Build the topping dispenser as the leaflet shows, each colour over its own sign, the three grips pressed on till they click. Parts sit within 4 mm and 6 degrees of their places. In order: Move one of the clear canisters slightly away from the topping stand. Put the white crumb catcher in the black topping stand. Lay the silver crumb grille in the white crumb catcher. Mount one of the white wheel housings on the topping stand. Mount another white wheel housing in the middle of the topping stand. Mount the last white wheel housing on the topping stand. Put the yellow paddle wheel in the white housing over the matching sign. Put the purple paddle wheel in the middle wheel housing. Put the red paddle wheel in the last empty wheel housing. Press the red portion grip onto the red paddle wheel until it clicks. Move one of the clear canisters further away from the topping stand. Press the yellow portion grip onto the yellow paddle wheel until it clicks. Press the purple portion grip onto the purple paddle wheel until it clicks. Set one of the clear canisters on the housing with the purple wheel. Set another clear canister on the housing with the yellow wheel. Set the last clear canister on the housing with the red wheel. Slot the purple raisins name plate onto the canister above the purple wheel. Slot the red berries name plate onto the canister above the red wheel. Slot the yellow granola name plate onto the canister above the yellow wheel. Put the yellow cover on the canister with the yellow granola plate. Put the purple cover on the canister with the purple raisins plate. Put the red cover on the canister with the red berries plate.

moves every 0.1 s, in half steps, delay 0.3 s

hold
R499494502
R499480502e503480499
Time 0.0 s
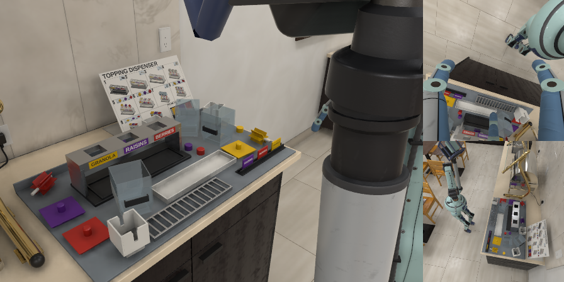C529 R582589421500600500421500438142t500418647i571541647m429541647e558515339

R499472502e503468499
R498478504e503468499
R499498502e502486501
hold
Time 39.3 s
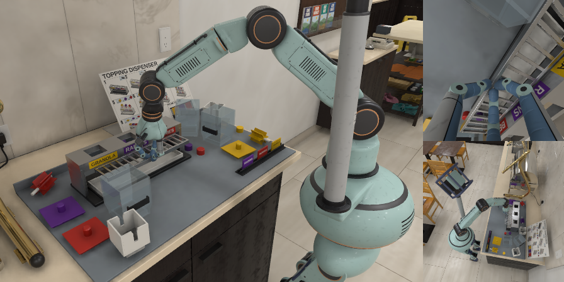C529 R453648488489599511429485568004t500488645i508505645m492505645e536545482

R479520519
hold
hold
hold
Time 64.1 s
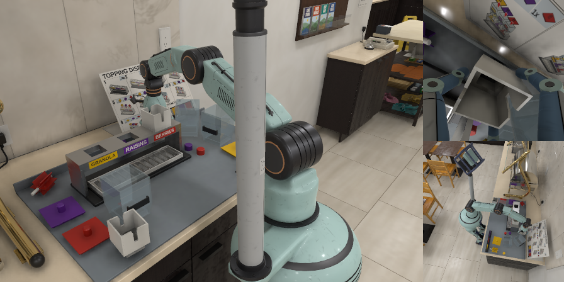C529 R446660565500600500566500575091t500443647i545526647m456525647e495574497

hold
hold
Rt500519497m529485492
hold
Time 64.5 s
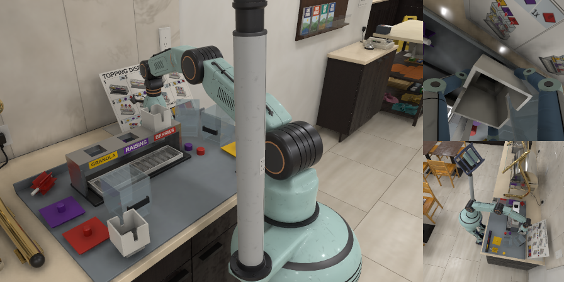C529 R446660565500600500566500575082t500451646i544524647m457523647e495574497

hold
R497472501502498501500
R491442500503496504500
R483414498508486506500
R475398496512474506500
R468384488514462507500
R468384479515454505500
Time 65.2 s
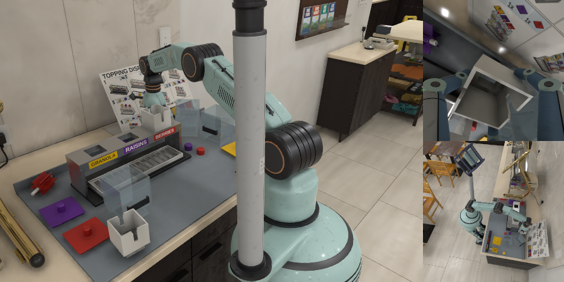C529 R445654565498600501565500576082t500451646i543524647m458523647e496571496

R469384464516446504500
R468390448514440503500
R470402426512436499500i470486492m530486492
R475420409511432497500
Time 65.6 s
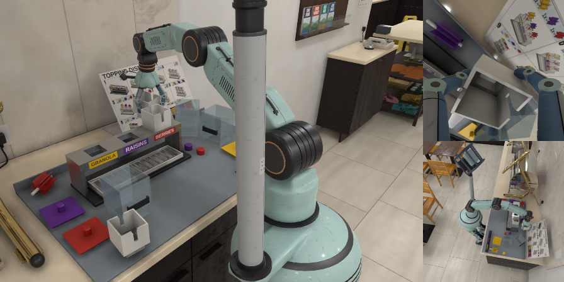C529 R439630563492599511542494590082t500451646i543524647m458523647e497557489

R481446392506430492500
R487474381502432487500
R489506380497434485500
R495532383493436483500
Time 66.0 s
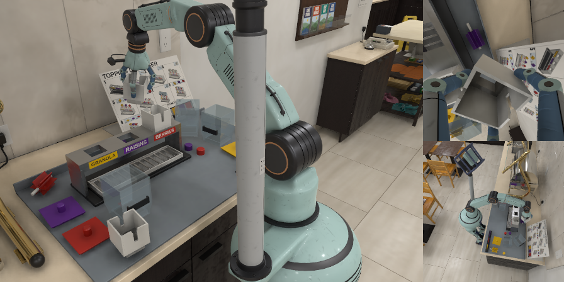C529 R432609548485598515495484599082t500451646i543524647m458523647e501540476

R498560398489444481500
R499576419489456481500
R499578453489472486500
R499564479491486491500
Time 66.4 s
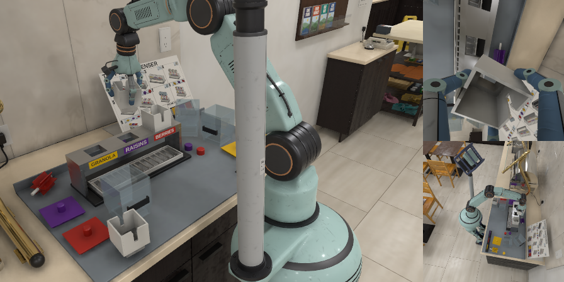C529 R430609522489599509447487584082t500451646i543524647m458523647e503531463

R501536494496494495500i470487492m530487492
hold
hold
hold
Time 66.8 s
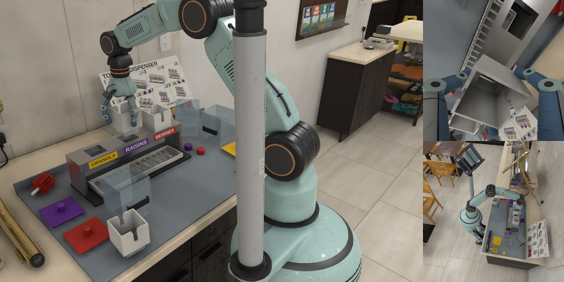C529 R430624510499600500428499569082t500451646i543524647m458523647e498534463

hold
hold
R500504500
R500506500500498500500
R500508500
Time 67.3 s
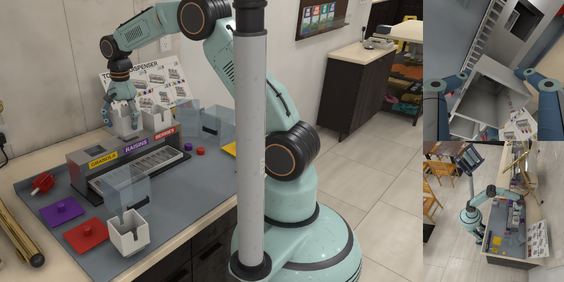C529 R430626510500600500427500569082t500451646i543524647m458524647e498534463

R500510500
R500512500i469487492m531488492
R500510500
R500510500
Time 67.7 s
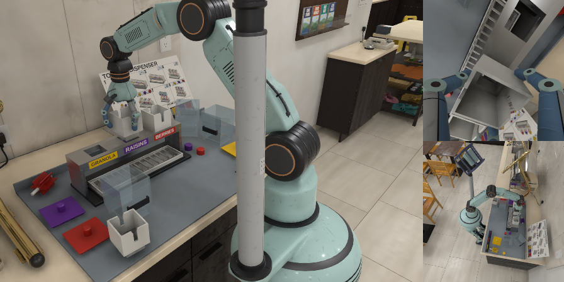C529 R430627510500600500427500568082t500451646i543524647m458524646e497535463

R500510500
R500510500
R500510500
R500510500
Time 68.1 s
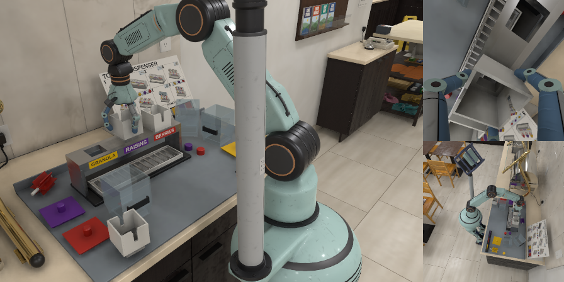C529 R430629510500600500427500568082t500452646i543525647m458524647e497535464

R500512500
R500512500
R500510500
R500506500
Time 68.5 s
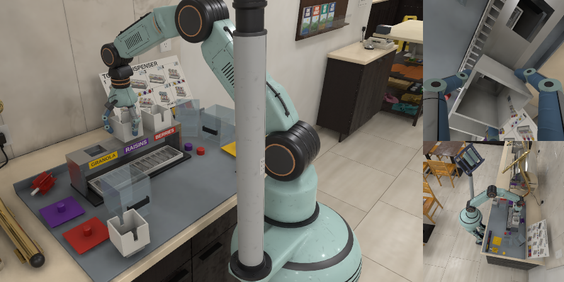C529 R430632510500600500427500568082t500452646i543525647m458524647e496536464

hold
hold
Rt500510499i482493497m518493497
R500500500t500501500i498499500m502499500
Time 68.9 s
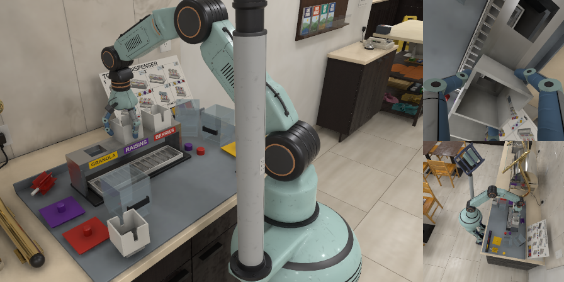C529 R430634510500600500427500568082t500452646i543525647m458524647e496537464

Rt500498500i502501500m498501500
R500498500t500496500i503502500m497502500
R500494500t500491500i507504500m493504500
R500488500t500486500i512508500m487508500
R500464500t500489500i508505500m490506500
R500438500t500494500m495503500
R499426497501498498500t500499500
R500428491501494498500
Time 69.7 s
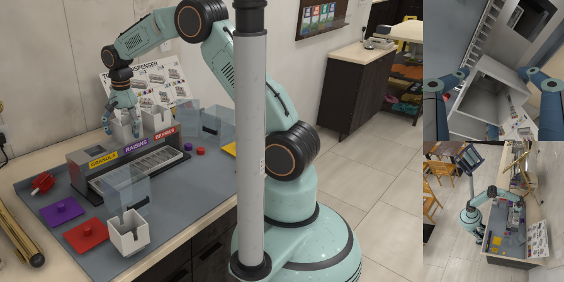C529 R430632510500600500427500568106t500439647i553531647m447530647e497536464

R505444469500488500500
R512464441500480500500
R518482412500470500500
R521498392500462500500
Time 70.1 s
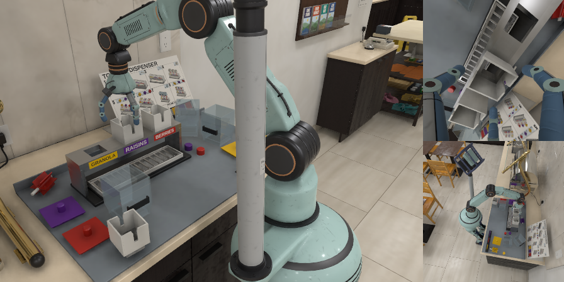C529 R430618509500600500425500567111t500437647i555532647m445532647e499532461

R523510384498454499500
R521516383498450499500
R521522383498446499500
R523528384498444499500
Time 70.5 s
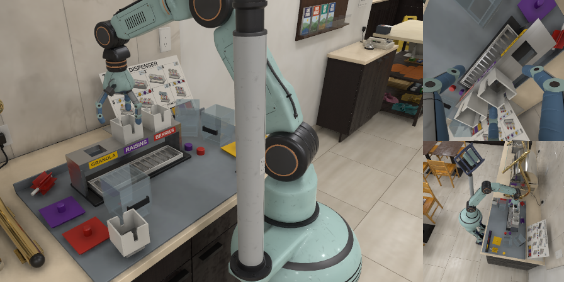C529 R434613491499600501413499549111t500437647i555532647m445532647e506524451

R523532384500442500500
R521532387500442500500
R521536387498444499500
R521540387498446499500
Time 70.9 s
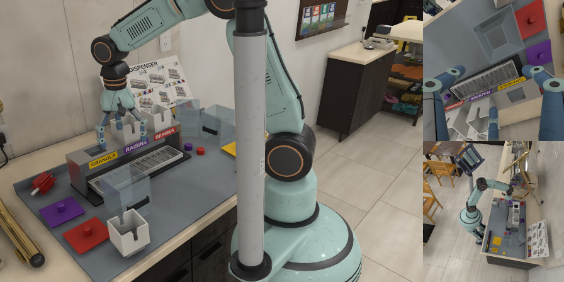C529 R439618465500600501401500511111t500437647i555532647m445532647e513518441

R522544390498448499500
R522548390498452499500
R520550398498460499500
R517554410498466499500
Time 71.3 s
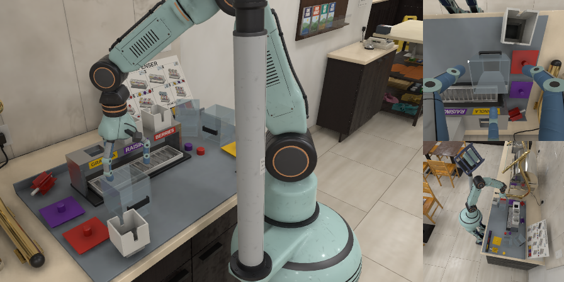C529 R443626441499600501405500469111t500437647i555532647m445532647e516516435

R513552435498474499500
R508544462498484499500
R503524481
R501508494497498501500
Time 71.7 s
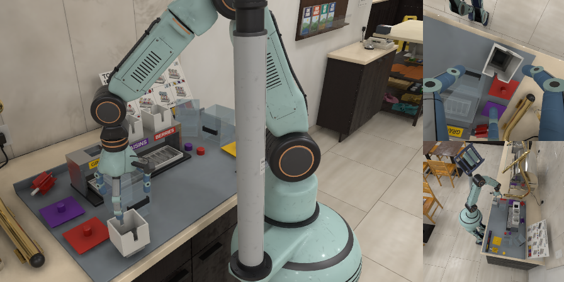C529 R448637419500600501420501440111t500437647i555532647m445532647e512518428

hold
hold
hold
R499518502500502500500t500505500i496498500m504498500
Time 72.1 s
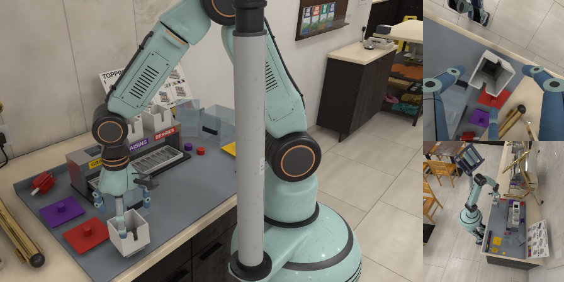C529 R449643413500600501425500434111t500437647i555532647m445532647e508519426

R498536504499502497500
R499542502i496498500m504498500
R500536500t500502500i496497500m504498500
R502522501i496497500m504498500
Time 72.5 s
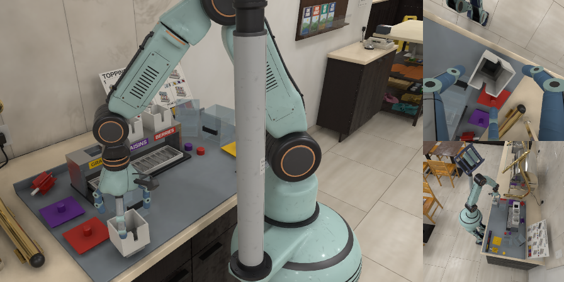C529 R449645413499600500424500435110t500437647i555532647m445531647e507520426

Rt500497500i496497500m504498500
R500500500i496498500m504498500
Ri495498500m504498500
Ri495498500m504497500
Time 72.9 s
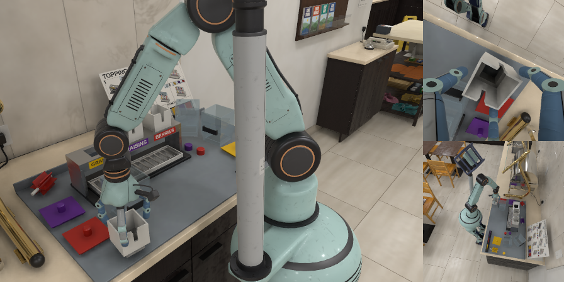C529 R448652414501600500424500435099t500442647i550528647m450529647e502523425

Rt500499500i496498500m504497500
Ri500499500m504497500
Rt500509500i493496500m507497500
Rt500518499i483490497m517491497
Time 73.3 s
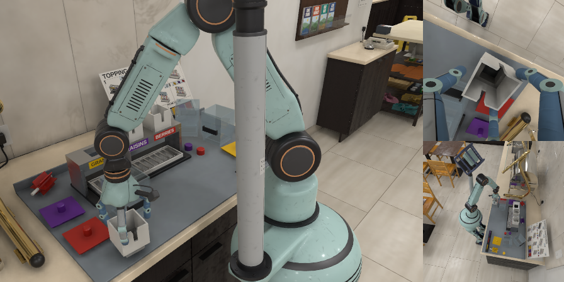C529 R448652414501600500424500435095t500439647i545526647m455526647e502523425

Rt500526498i472485494m527486494
Rt500521497i470485492m529485492
Rm529486492
hold
Ri470486492
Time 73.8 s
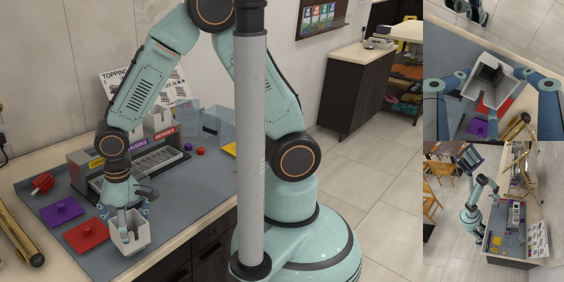C529 R448652414501600500424500435083t500449646i543523646m457523646e502523425

R500494500
R500468500
R500438500
R499410502
R498392504500498500500
R493384510
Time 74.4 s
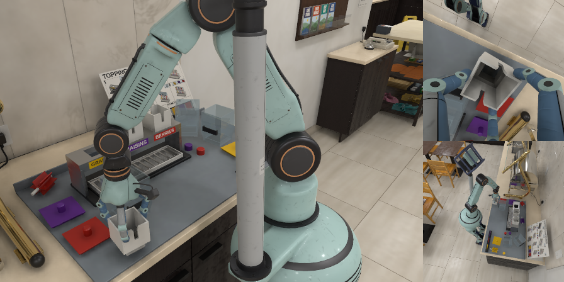C529 R448649414501600500424500435082t500450646i543523646m457523646e504522426

R487384520500498500500
R478392534500496500500i470487492m530487492
R471398548
R461412568503498499500
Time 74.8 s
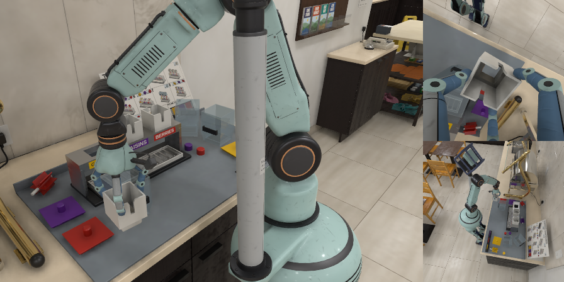C529 R448627415500600500425500434082t500450646i543523646m457523646e518515428

R455430580503496499500
R447452590
R443468599500496500500
R441486602
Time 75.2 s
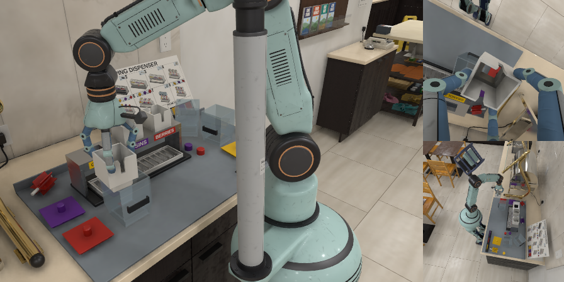C529 R442605425500600500426500433082t500450646i543523646m457523646e523514431

R440502604502496501500
R442516601
R442526601502498501500
R443536599502496501500
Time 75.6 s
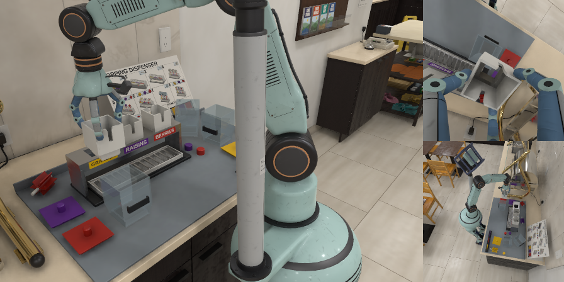C529 R430597446500600499428500430082t500450646i543523646m457523646e514517435

R445546595i469487492m530488492
R450556585502498501500
R458560573
R471560548
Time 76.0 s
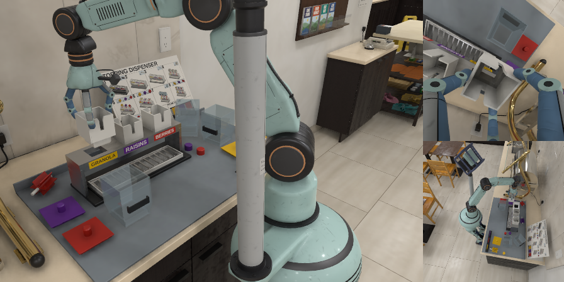C529 R418602468501600499430500428082t500450646i543523646m457523646e500526444

R486550524
R494530508
R499510502
hold
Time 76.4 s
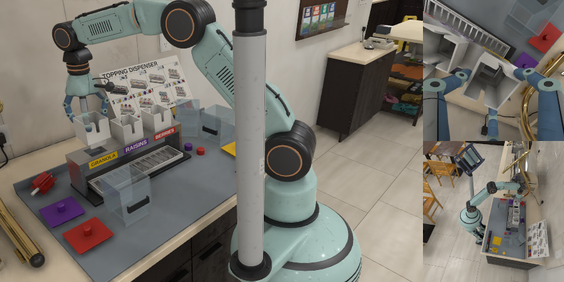C529 R409614484501600499431500428082t500450646i543523646m457523646e488537452

hold
Ri468488492m531489493
hold
hold
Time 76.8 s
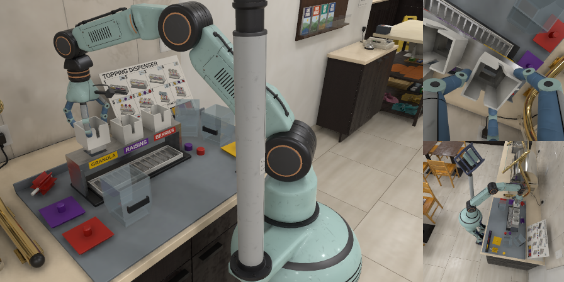C529 R408618485500600500431500428082t500450646i543523646m457523646e487538453

R500502500500498500500
R500504500502496501500
R500506500
R501508498
R500512500501500498500
R500512500t500516498m532488492
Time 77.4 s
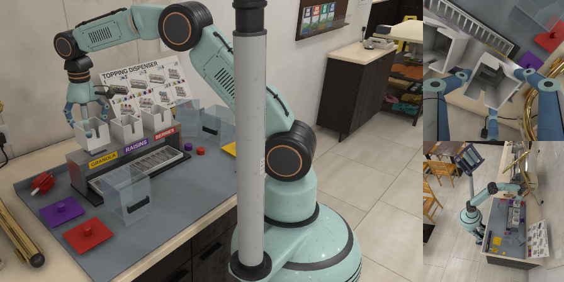C529 R408618485500600501432500427082t500451646i543524646m457524647e487538453

R500510500
R500510500
R500510500
R500510500
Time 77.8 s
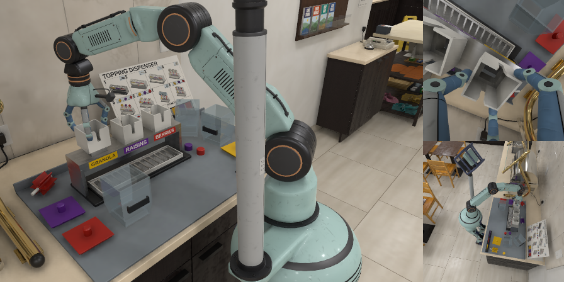C529 R408621485501600501432501427082t500451646i543524646m457524647e487539453

R500510500
R500512500
R500512500
R500510500
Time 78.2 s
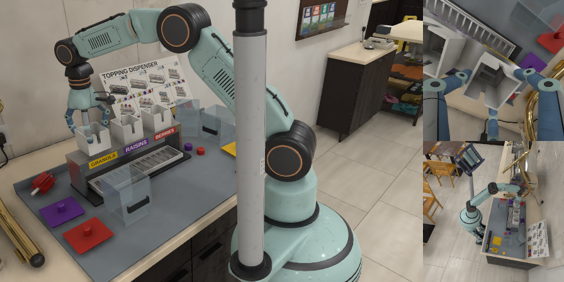C529 R408623485501600501432501427082t500451646i543524646m457524647e486539453

R500508500i468488492m533489492
hold
hold
Rt500513499i473488494m527488494
